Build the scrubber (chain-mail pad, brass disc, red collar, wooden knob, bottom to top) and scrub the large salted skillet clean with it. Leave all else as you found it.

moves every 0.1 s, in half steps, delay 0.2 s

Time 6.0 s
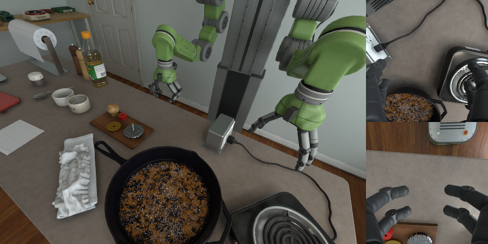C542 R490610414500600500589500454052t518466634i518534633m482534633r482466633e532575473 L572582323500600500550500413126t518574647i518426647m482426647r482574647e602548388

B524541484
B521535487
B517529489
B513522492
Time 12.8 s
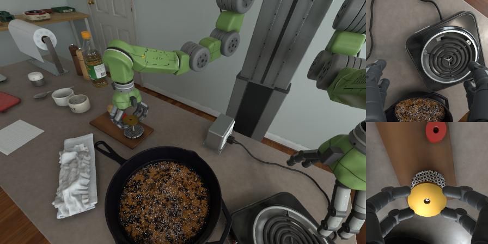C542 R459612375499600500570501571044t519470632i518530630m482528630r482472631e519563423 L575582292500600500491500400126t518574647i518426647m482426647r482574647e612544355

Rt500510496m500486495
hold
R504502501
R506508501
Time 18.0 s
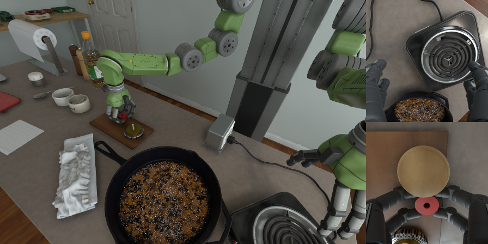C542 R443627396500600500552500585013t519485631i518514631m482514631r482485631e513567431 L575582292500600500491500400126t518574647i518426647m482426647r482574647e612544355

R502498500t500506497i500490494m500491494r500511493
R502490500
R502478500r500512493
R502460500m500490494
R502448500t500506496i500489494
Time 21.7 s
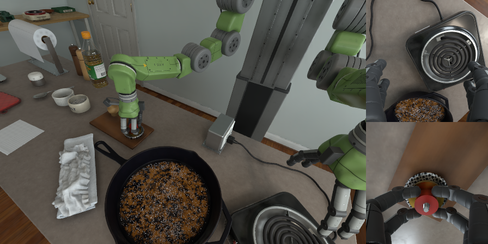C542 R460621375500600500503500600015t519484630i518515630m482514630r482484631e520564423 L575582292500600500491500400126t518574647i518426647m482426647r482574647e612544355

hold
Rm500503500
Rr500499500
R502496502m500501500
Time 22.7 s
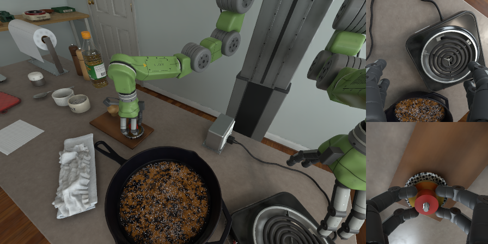C542 R460621375500600500503500600025t519479630i518520630m482520630r482479631e520564423 L575582292500600500491500400126t518574647i518426647m482426647r482574647e612544355

R499454508
R491442515500498500500t500495501
R476448528500488500500t500498500
R460464541500476500500
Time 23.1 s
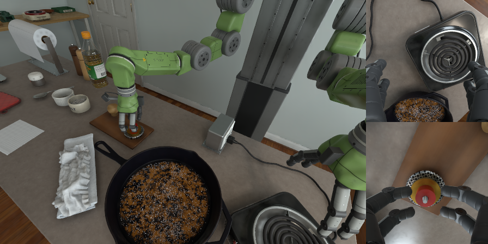C542 R459615376500600500502500600042t519471630i518529631m482529631r482472631e520562424 L575582292500600500491500400126t518574647i518426647m482426647r482574647e612544355

R447480555500468500500
R439488564500466500500
R438492568500468500500
R439492566500468500500
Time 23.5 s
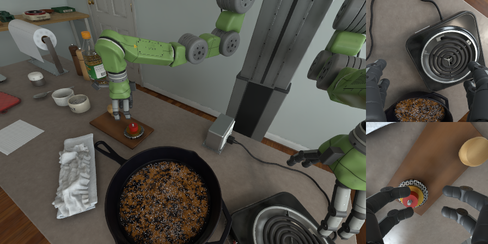C542 R450608385500600500484500599045t519470630i518530631m482530630r482471631e516557426 L575582292500600500491500400126t518574647i518426647m482426647r482574647e612544355

R442492562502468502500
R449492554502472502500
R464494540500480502500
R477494526500488500500
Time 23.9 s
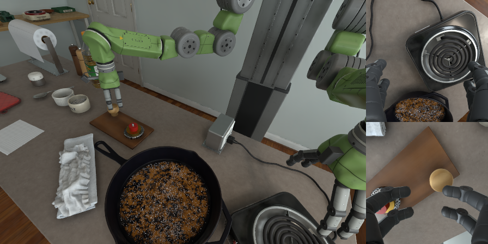C542 R437607398500600500462500592045t519470630i518530631m482530630r482471631e508552430 L575582292500600500491500400126t518574647i518426647m482426647r482574647e612544355

R492498513
hold
R504498501500500502500
hold
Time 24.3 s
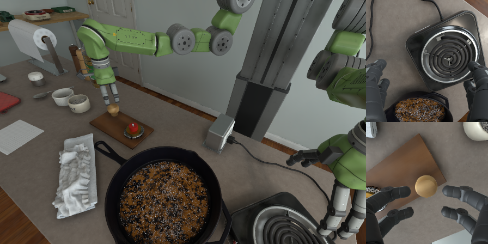C542 R432607403501600500455500589045t519470630i518530631m482530630r482471631e504550431 L575582292500600500491500400126t518574647i518426647m482426647r482574647e612544355

hold
R502502498500496500500
R502510498500488500500
R502518498500478500500
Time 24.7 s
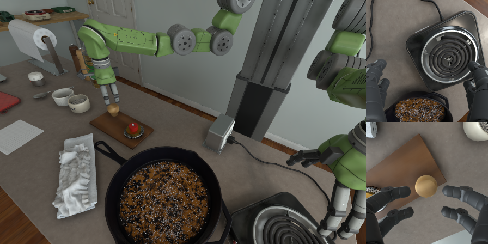C542 R432606403500600500454500589045t519470630i518530631m482530630r482471631e504550431 L575582292500600500491500400126t518574647i518426647m482426647r482574647e612544355

R504528499500474500500e500504498
R504536499500482500500e500510498
R504540501500492502500t500505500i500497500m500497500r500503500e500516498
R502536500t500507500i500495500m500495500r500505500
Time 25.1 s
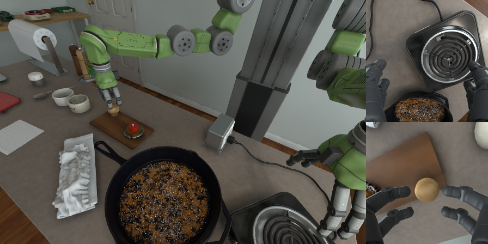C542 R432612402501600500442500581045t519470630i518530631m482530630r482471631e504551431 L575582292500600500491500400126t518574647i518426647m482426647r482574647e612544355

R502526500r500505500
R502514502i500495500m500495500r500505500
R504504503500500500500i500495500m500495500r500505500
Rt500499500i500495500m500495500r500505500
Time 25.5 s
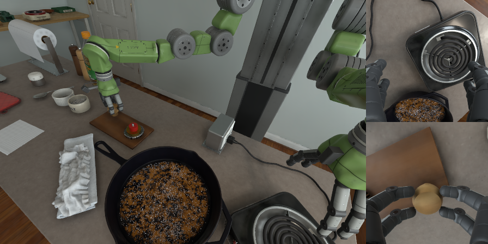C542 R432619402500600500440500580034t519476630i518526631m482526630r482475631e504554431 L575582292500600500491500400126t518574647i518426647m482426647r482574647e612544355

Ri500498499m500498499r500503499
Rt500503499i500493497m500493497r500509496
Rt500506497i500488494m500488494r500513493
Ri500489495m500489495r500513494
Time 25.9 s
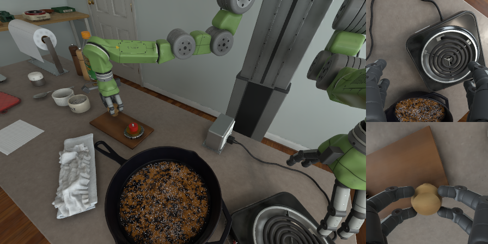C542 R432619402500600500440500580032t519475630i518523631m482523631r482476632e504555431 L575582292500600500491500400126t518574647i518426647m482426647r482574647e612544355

hold
R502494500
R502486500
R502470500
R504456501
R504442499
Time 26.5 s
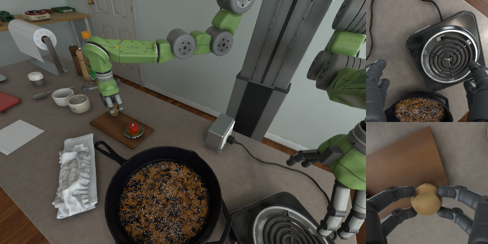C542 R432618402500600500440500580031t519476630i518523630m482523630r482476631e504554431 L575582292500600500491500400126t518574647i518426647m482426647r482574647e612544355

R509432494
R521438484500494500500i500488494m500488494r500514493
R537460466500486500500t500507497i500486494m500486494r500516492
R552482451500480498500t500508496i500484493m500485493r500517491 L504500501
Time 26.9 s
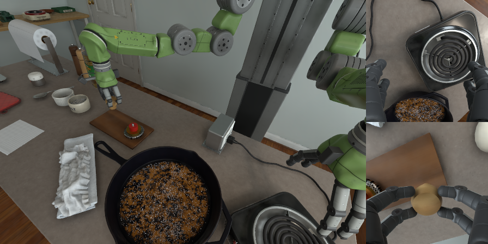C542 R433607402500600500440500580031t519476630i518523630m482523630r482476631e505549431 L575582292501600500491500400126t518574647i518426647m482426647r482574647e612544355

R562494440500478498500
R567502437500478500500
R567504435500476500500
R564502439500476500500t499509495
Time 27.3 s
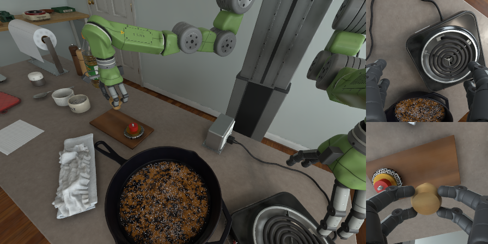C542 R442602392500600500430500572032t519476631i518523630m482522630r482477631e510548428 L575582292501600500491500400126t518574647i518426647m482426647r482574647e612544355

R559502444500480500500
R549504456498484500500
R534502470498488498500
R519500483
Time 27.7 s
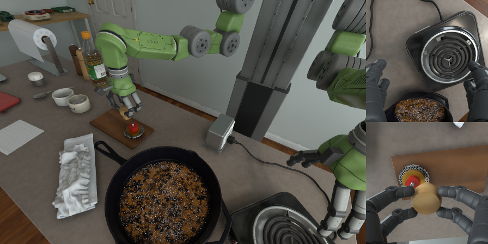C542 R455603379499600500419499559032t519475631i518523630m482522630r482477631e518550424 L575582292500600500491500400126t518574647i518426647m482426647r482574647e612544355

R507498495500498500500
hold
hold
hold
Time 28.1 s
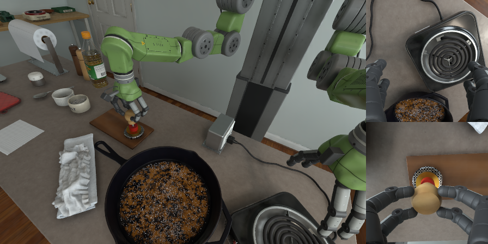C542 R460603374500600500416500555033t519475631i518523630m482522630r482477631e520550423 L575582292500600500491500400126t518574647i518426647m482426647r482574647e612545355

R501506504501500494500t500512493i500481490m500483491r500520490
R501512504504500491500t500513493i500480490m500482491
R501516504i500480489m500482490
R502518502500500498500r500521490
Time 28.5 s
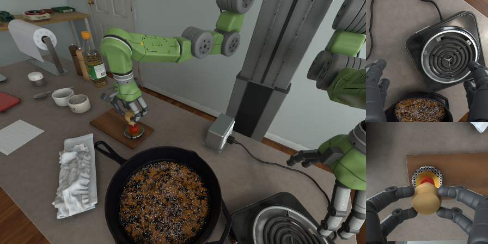C542 R460604375503600501416502554032t519475631i518523630m482522630r482477631e519550423 L575582292500600500491500400126t518574647i518426647m482426647r482574647e612545355

R502518502
R502514502500506500500
R504512503499530506500
R504512503498560510500
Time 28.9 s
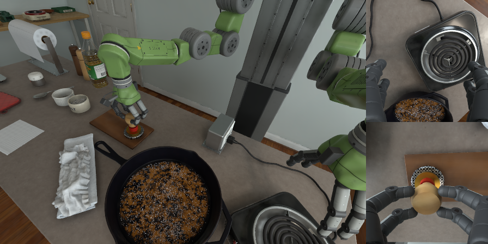C542 R460608375505600501416503555032t519475630i518524630m482522630r482477630e518550422 L575582292500600500491500400126t518574647i518426647m482426647r482574647e612544355

R504510503500590508500
R502510502502610502500
R502510502502618500500
R501510504502620500500i500479488m500480490r500519492
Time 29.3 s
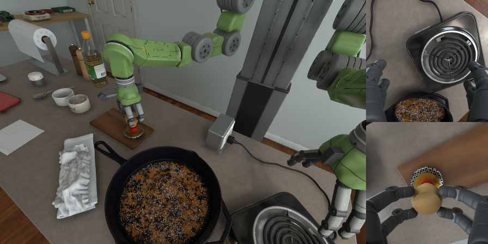C542 R460608374500600500452500588032t519476630i518524631m482523630r482477630e519554423 L576582292500600500491500400126t518574647i518426647m482426647r482574647e612545355

R501510504502622500500
R501510504502622500500
R501510504502620500500
R501510504502620500500
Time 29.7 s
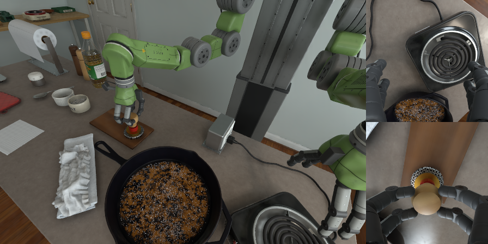C542 R460608374500600499537501593032t519476630i518524631m482523630r482477630e519559423 L576582292500600500491500400126t518574647i518426647m482426647r482574647e612545355

R501510504502622500500
R501510504502622498500
R503510505502622498500e497514495
R503510505502622498500
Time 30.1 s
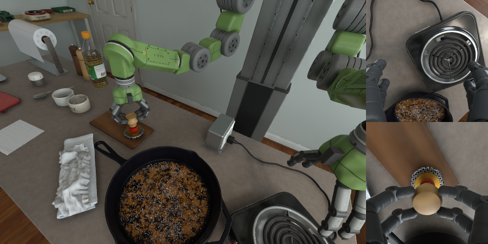C542 R460608374499600499595501531032t519476630i518524631m482523630r482477630e518564422 L576582292500600500491500400126t518574647i518426647m482426647r482574647e612545355

R503510505502620498500
R503510505500620498500
R503510505500620498500
R503510505501622496500t499512493i500478487r500519493e494514497
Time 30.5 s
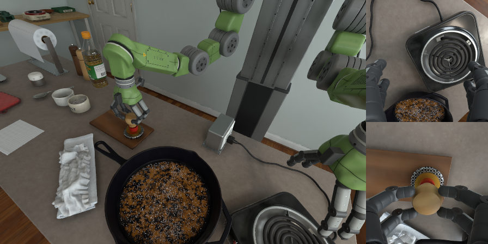C542 R460608374499600500585501447032t519476630i518524631m482523630r482477630e518567422 L575582292500600500491500400126t518574647i518426647m482426647r482574647e612545355

R503510505501622496500e496506497
R503510505500622498500e498504500
R505510505500620498500e500504500
R505508505500620498500e500502500
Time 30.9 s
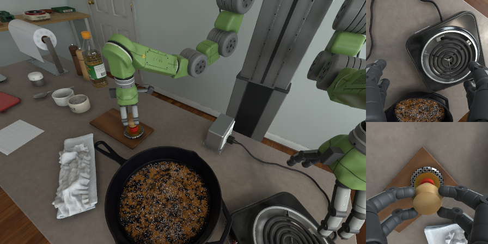C542 R460608374499600500514500401033t518475630i518524631m482523630r482477630e517569421 L575582292500600500491500400126t518574647i518426647m482426647r482574647e612545355

R504508503498622498500e500504500
R504508503498622498500r500518494e500504500
R504508503498622498500e500506500
R504508503498618500500e500510500
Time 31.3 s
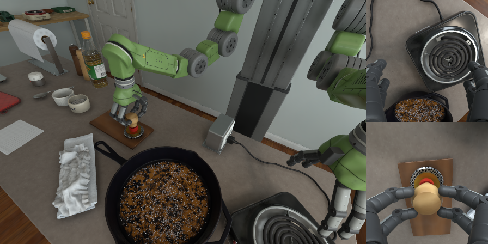C542 R460608375499600500433500426033t518475630i518524631m482523630r482477629e517569421 L575582292500600500491500400126t518574647i518426647m482426647r482574647e612545355

R504508503498602500500
R504508503498580500500
R504508503498546500500
R502508502500518500500
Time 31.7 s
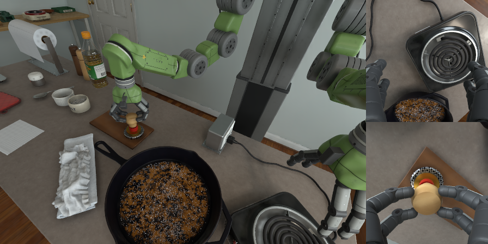C542 R460608375500600500400500495033t518475630i518524631m482523630r482477629e517570421 L576582292500600500491500400126t518574647i518426647m482426647r482574647e612545355

hold
hold
R504504503498500500500t500510495i500483490m500485493r500513497
R504500503498494500500t500504498i500493497m500494498r500505499
R502500500498470500500t500499500i500501500m500501500r500500501
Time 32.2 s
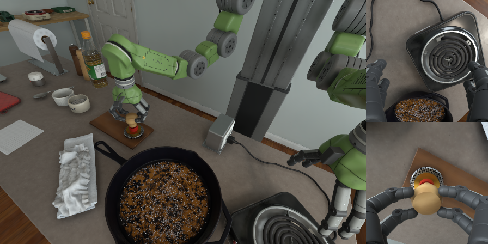C542 R460608375500600501400500509033t518475630i518524631m482523630r482477629e516570420 L576582292500600500491500400126t518574647i518426647m482426647r482574647e612545355

R504500501498438500500t500498500r500499500
R504500503500408500500t500498500i500503500m500503500r500498500
R504500503500388500500t500497500i500503500m500503500r500497500
R502498500498380500500t500495500i500506500m500507500r500494500
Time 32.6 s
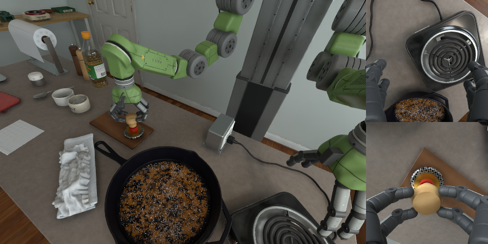C542 R460608375500600500401500487035t518474630i518525631m482523630r482477630e517570421 L575582292500600500491500400126t518574647i518426647m482426647r482574647e612545355

R502498500498378500500t500496500i500504500m500505500
R502498502500378500500t500498500r500496500
R504498503500378500500
R504500501500378500500
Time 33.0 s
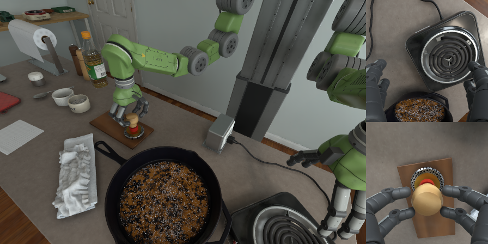C542 R460608374500600500445500417045t518469630i518530631m482529630r482472630e517566421 L575582292500600500491500400126t518574647i518426647m482426647r482574647e612545355

R502498500500380500500r500499500e504476501 Le498502498
R502498502500378500500
R502498502498378500500
R504500503500378500500
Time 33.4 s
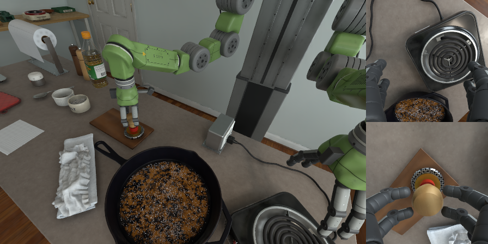C542 R460608375500600501530500405046t518469630i518530631m482530630r482470630e518562422 L575582292500600500491500400126t518574647i518426647m482426647r482574647e612545355

R502498502500380500500
R502498500500380500500
R502498500500378500500
R502498500500378500500
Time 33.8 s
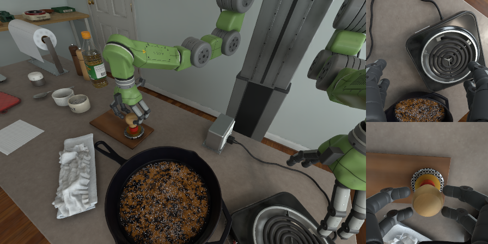C542 R460608375500600500593500464046t518469630i518531631m482530630r482470630e519558423 L575582292500600500491500400126t518574647i518426647m482426647r482574647e612545355

R502498502500378500500
R502498502500378500500
R504498503500380500500
R504498503498380500500
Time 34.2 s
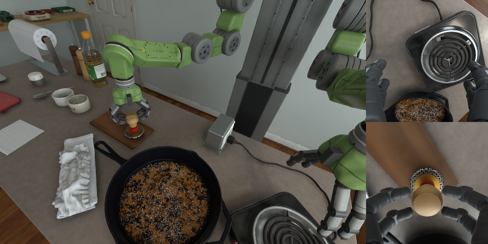C542 R460608374500600500587500550046t518469630i518531631m482530630r482470630e520554423 L575582292500600500491500400126t518574647i518426647m482426647r482574647e612545355

R502500502498378500500e498494500
R502498500500378500500
R502498500500378500500t500504500i500497499m500497500r500502500e496500497
R502498500500378500500t500506500i500495499m500495500r500504500
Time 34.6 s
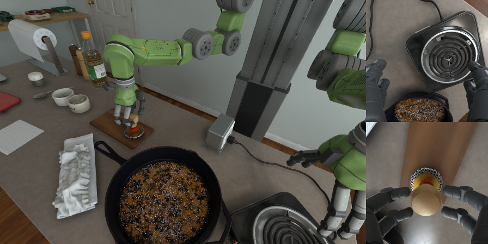C542 R460608375500600500516500599046t518469630i518531631m482530630r482470630e520551423 L575582292500600500491500400126t518574647i518426647m482426647r482574647e612545355

R502500502500380500500e498502500
R502496502500396500500t500504500i500495500m500495500r500504500
R502498502500420500500i500495500m500495500r500504500
R502498502500454500500t500497500i500495500m500495500r500504500
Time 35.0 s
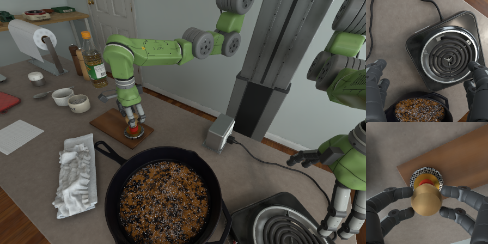C542 R460608374500600500434500575037t518474630i518527630m482526630r482473630e520551423 L575582292500600500491500400126t518574647i518426647m482426647r482574647e612545355

R502500502500488500500i500495500m500501500r500499500
R502502502500528500500i500499500m500501500
R502506500500562500500t500506498i500493497m500492497r500508497
R504508503500594500500t500512496i500486493m500483493r500517493
